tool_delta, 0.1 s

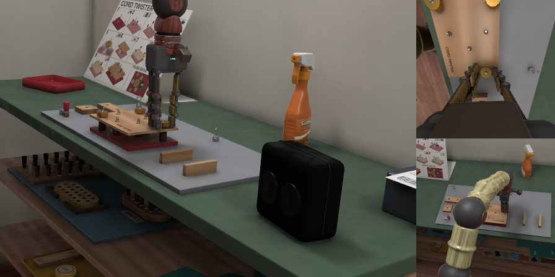R -84 355 1464, 0 100 -1, 81 1 59, 35. Base. Camera 435, 2 26 97, 100 -7 0

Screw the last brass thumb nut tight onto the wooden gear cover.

R499500499500499445500 B500500500
